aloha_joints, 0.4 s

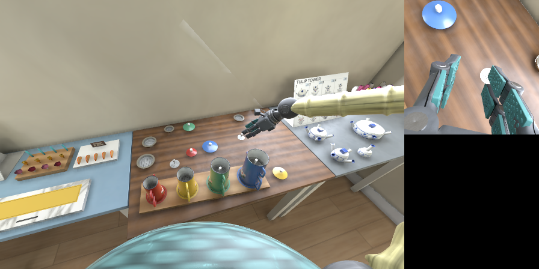R joints 131 56 28 116 -62 -26 -26, 708 -271 927, 30 48 -83, 84 -54 -1, 44. Torso joints 639. Base. Camera 132 -4 1490, 70 -2 -71, -3 -100 0
[2.294, 0.980, 0.494, 2.020, -1.087, -0.460, -0.453, 0.39, 0.639, 0.000, 0.000, 0.000]

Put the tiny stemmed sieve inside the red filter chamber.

[2.051, 1.020, 0.652, 1.860, -0.753, -0.381, -0.933, 0.39, 0.639, 0.000, 0.000, 0.000]
